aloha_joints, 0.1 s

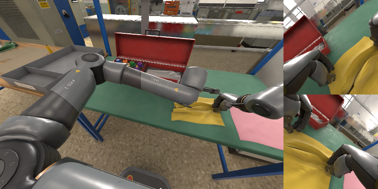R joints 57 106 -60 123 -106 47 -132, 501 -283 17, 5 1 -100, 100 -3 5, 1, tips 21 39 123, 24 57 125, 6 56 125, -13 40 67. L joints 90 32 -82 110 53 -85 99, 534 -107 30, 1 -1 -100, -100 2 -1, 9, tips 17 -33 123, 25 -59 123, 6 -59 123, -13 -40 66. Torso joints 461. Base. Head 14 46. Camera 128 20 418, 68 17 -72, 25 -97 0
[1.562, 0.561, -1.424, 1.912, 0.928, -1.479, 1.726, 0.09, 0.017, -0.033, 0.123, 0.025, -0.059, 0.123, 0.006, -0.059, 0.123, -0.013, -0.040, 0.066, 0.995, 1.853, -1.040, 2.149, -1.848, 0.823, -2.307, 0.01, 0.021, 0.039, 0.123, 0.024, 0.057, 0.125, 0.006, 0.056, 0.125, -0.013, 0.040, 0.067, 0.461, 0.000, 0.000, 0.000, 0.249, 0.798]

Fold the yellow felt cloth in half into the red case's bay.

[1.551, 0.557, -1.435, 1.910, 0.911, -1.471, 1.734, 0.07, 0.017, -0.038, 0.122, 0.025, -0.058, 0.123, 0.006, -0.057, 0.123, -0.013, -0.040, 0.065, 0.994, 1.852, -1.040, 2.148, -1.849, 0.822, -2.307, 0.00, 0.023, 0.045, 0.121, 0.024, 0.056, 0.125, 0.006, 0.056, 0.125, -0.013, 0.040, 0.067, 0.461, 0.000, 0.000, 0.000, 0.249, 0.798]
